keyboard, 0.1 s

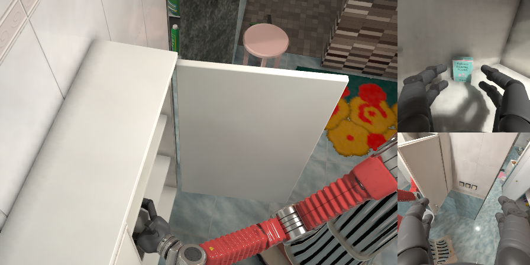R 583 675 898, -87 48 -8, -14 -10 99, 126, tips 18 -74 147, 18 74 147, -18 74 147, -18 -74 147. L -187 1040 403, -77 15 62, 63 0 78, 63, tips 18 40 147, 18 -39 146, -18 -39 146, -18 39 146. Camera 1093, 1 84 54, 100 -2 0

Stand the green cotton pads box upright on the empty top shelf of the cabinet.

L> a6 f1 w4 x1
